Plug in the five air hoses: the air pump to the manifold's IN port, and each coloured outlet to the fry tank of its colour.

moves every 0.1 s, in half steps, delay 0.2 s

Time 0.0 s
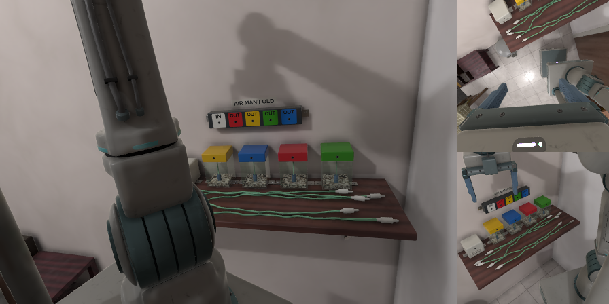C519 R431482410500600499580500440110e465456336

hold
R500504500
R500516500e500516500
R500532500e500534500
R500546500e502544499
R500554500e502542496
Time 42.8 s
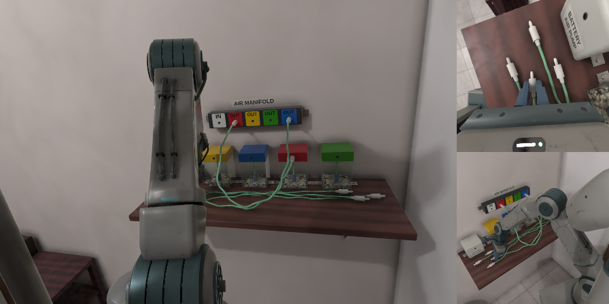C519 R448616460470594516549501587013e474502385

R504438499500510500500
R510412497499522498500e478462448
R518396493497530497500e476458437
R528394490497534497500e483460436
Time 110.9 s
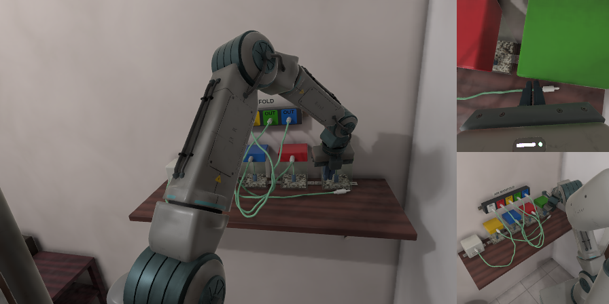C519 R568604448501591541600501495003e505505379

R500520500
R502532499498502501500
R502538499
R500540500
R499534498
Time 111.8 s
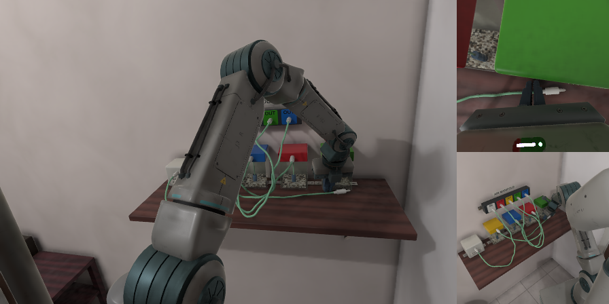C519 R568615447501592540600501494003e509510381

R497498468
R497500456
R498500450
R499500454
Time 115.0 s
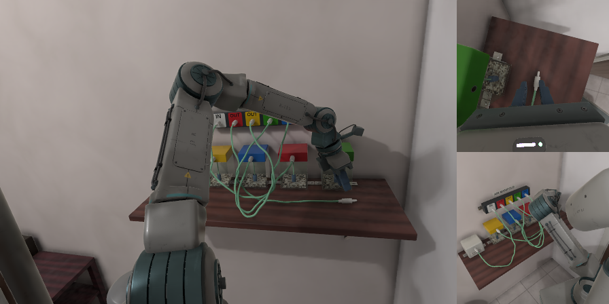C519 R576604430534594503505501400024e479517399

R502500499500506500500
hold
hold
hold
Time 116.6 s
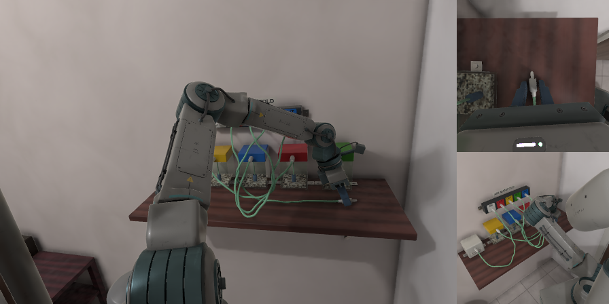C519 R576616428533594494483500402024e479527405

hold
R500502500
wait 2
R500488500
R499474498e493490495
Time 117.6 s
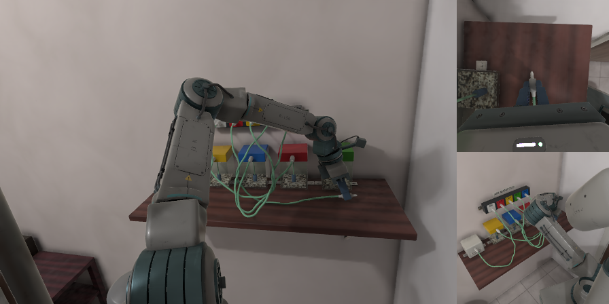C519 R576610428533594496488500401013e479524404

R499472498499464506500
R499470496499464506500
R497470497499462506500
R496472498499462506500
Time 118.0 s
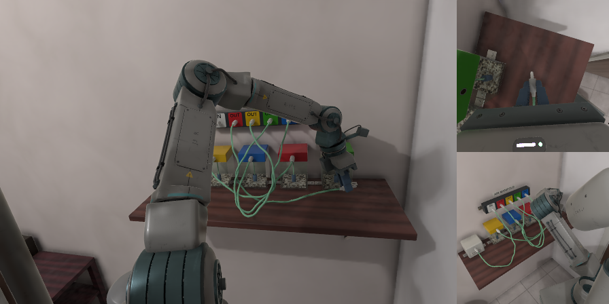C519 R576603427529596503513499401013e481515397

R496472498498464504500
R496472498498464504500
R494472499501462504500
R496472498500462503500e511478470
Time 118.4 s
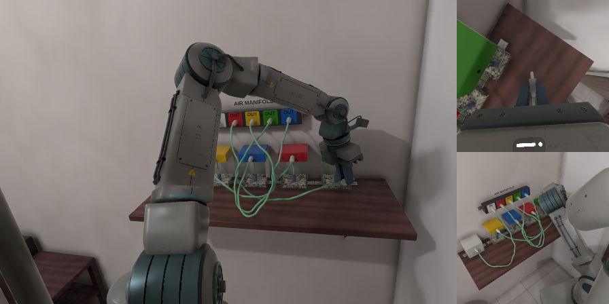C519 R575597427524597510540499408013e485508390

R493472498500464500500e505480472
R490472503502464499500e506478469
R490472500504462499500e507476468
R490474500504462499500e509478470
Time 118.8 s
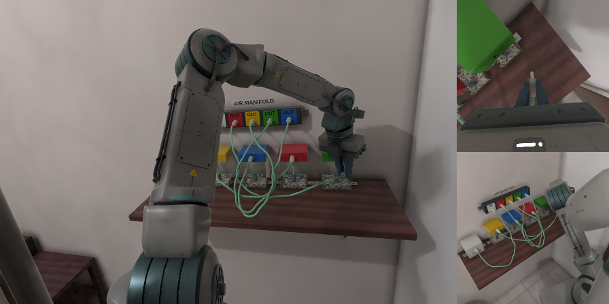C519 R573591427519597516564500423013e488503383

R488478507502462499500e508484472
R489480515502464499500e511490478
R495488522503464497500e517496489
R500498526503464497500e522502498
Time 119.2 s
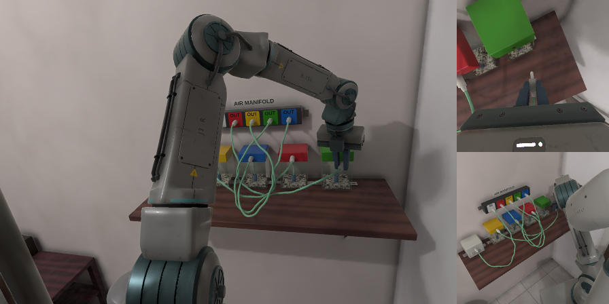C519 R571586428514596523583501444013e489498376

R502506524502466499500e523508502
R504508520502472499500e522510505
R505510519503484500500e516510510
R505512519
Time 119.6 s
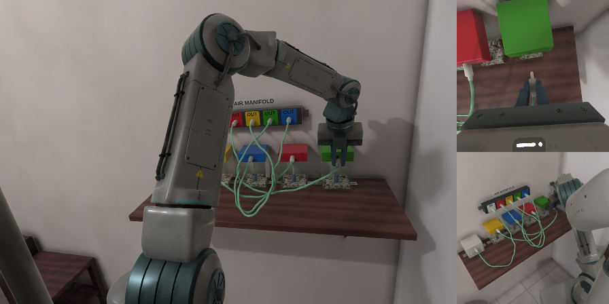C519 R571586433509596528595501467013e493498375

R504508515500498500500
hold
hold
hold
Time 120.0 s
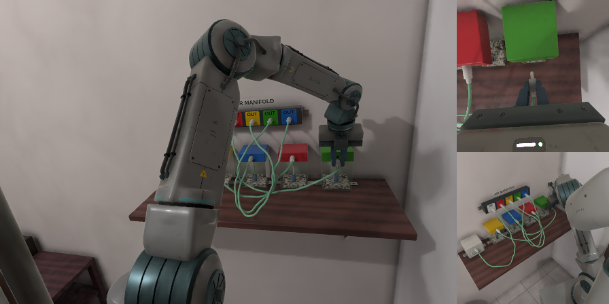C519 R572588436507595529596501473013e496500378

hold
R505500506
R510500512500500497500
R511500517
R508500519
R507500518
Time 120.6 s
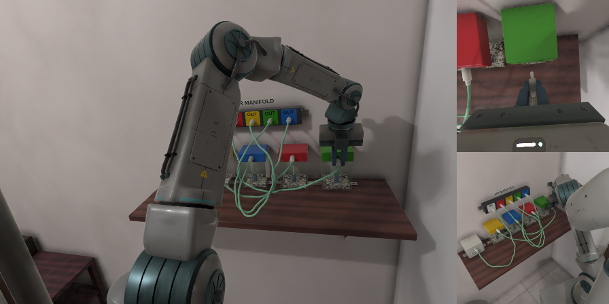C519 R573588438508595529596500472013e497501379

R506500516
R505498512
R505500512
R504500515
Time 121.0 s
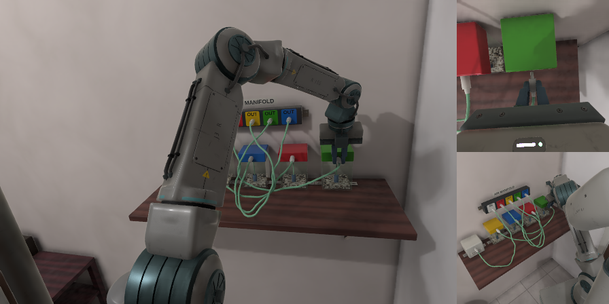C519 R574588441508595529596500472013e498504381

R505500519
R508500525504500499500
R509502526507500499500
R510502531509500498500
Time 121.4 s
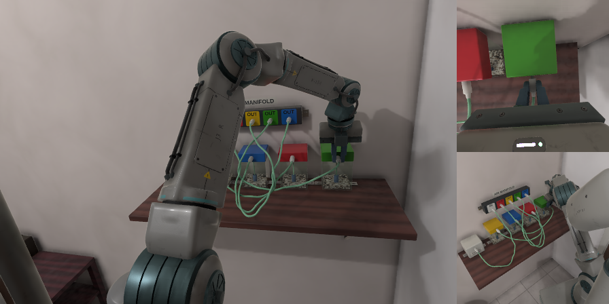C519 R575588444508596528596500472013e499505383

R510502528507502496500
R510502531
hold
R510502531
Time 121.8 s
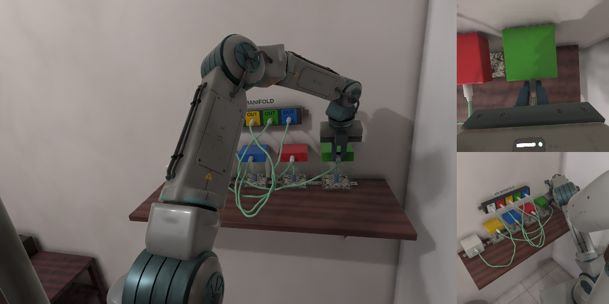C519 R575588445507595530596501473013e500507383

hold
R509502529
R507502520506500495500
R503500513505500496500
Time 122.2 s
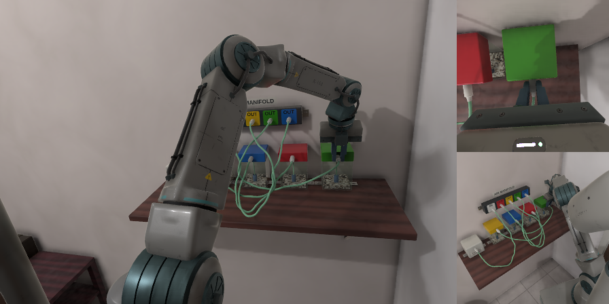C519 R575588445507595529596501472013e500507383

R501500504503502497500
R500500497500502500500
hold
R499500498500500500500
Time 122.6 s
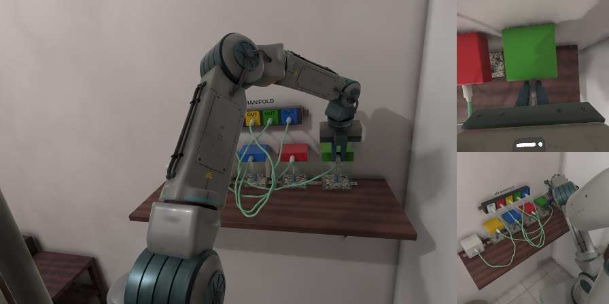C519 R575588445508595529596500472013e499506383

R500500497
hold
R500500497500500500512
hold
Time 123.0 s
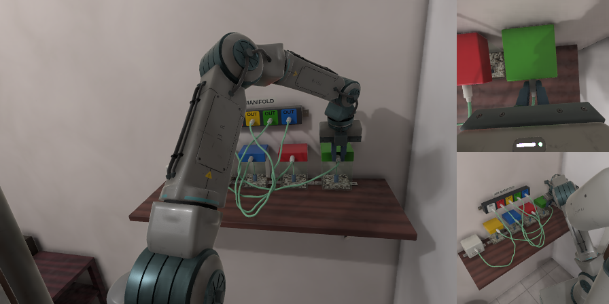C519 R575588445508595529596500472013e499506383

hold
hold
R499498498
R496488495
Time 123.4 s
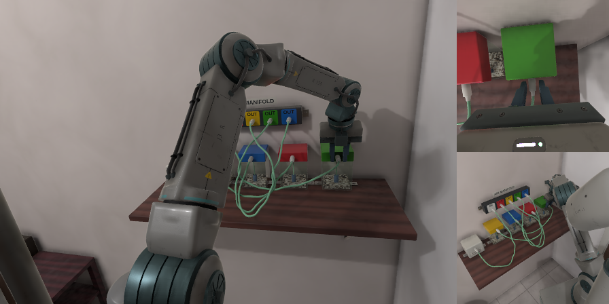C519 R576588445508595529596500472025e499505382

R494472487
R492450468
R488432451e472464460
R483422439
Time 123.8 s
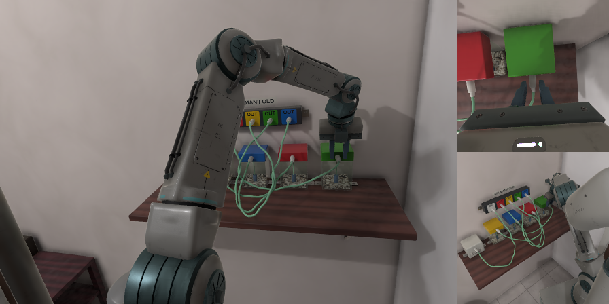C519 R575584443508595529596500472025e498504381

R479420437
R483428439
R485442445
R489460462
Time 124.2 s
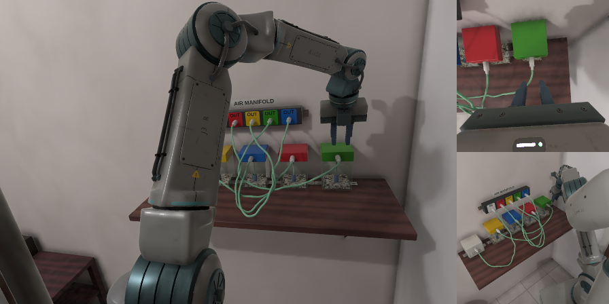C519 R571567430509595530596500472025e492495370

R494476477
R497490490
hold
hold
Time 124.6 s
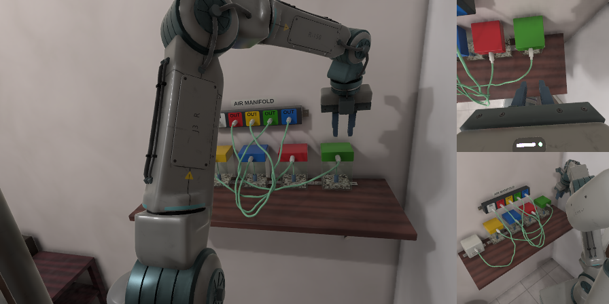C519 R569560423509595530596500472025e489490361

hold
hold
hold
hold
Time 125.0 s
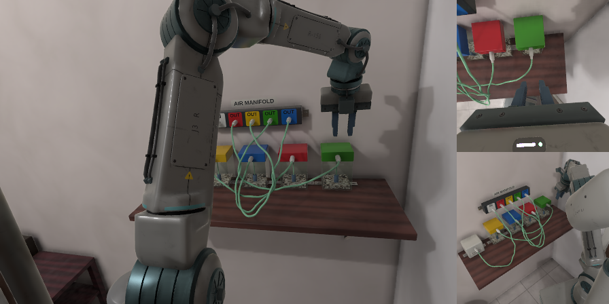C519 R569559422508595529596500472025e489490361

hold
hold
hold
hold
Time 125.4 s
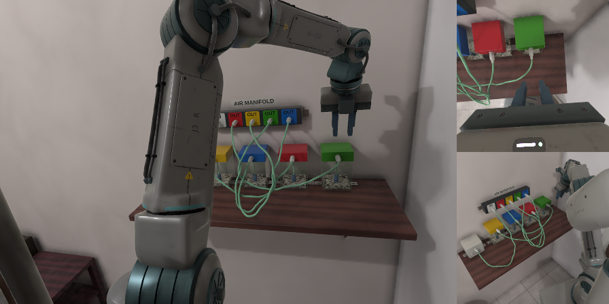C519 R569559423508595529596500472025e489490361

done
